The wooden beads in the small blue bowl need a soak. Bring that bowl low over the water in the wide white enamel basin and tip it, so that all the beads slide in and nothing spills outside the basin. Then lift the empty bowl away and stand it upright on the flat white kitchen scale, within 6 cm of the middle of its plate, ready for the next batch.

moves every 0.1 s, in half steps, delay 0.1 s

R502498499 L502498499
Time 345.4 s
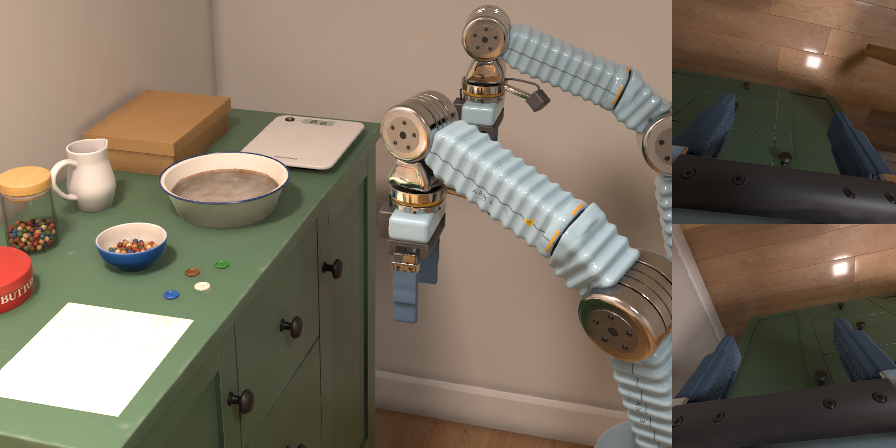C526 R554673644500600500468500405094e623651628 L522673548500600500468500405094e580654509

R502492499 L502492499
R503480500e499484498 L503480500e498484501
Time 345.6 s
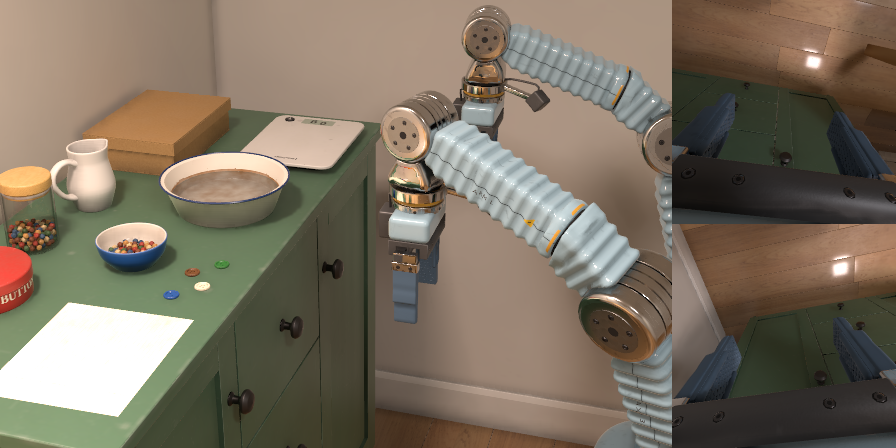C526 R554673643501600500468500405094e623651628 L522673547500600500468500405094e580654509

R503466500e501466502 L501466502e500466500
R502452499e497456500 L500452500e498456501
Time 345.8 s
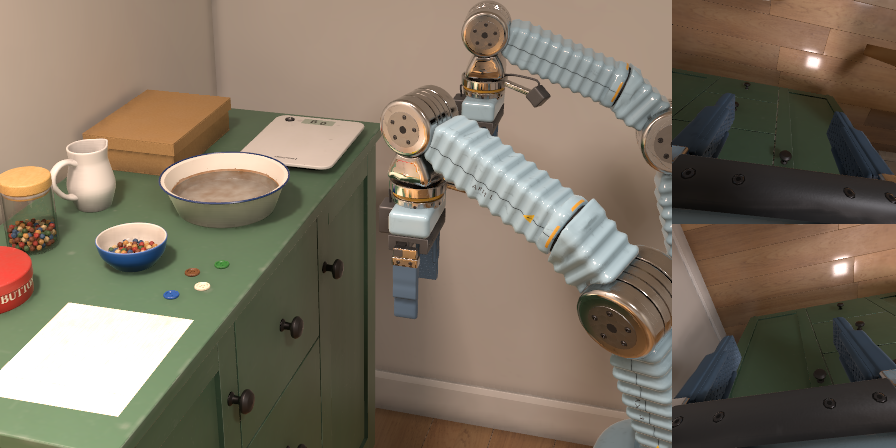C526 R554671644501600500468500405094e623650628 L522671548500600500468500405094e580653509

R500444500e492458496 L502444499e495458507
R500446500e492458496 L503446500e497458505
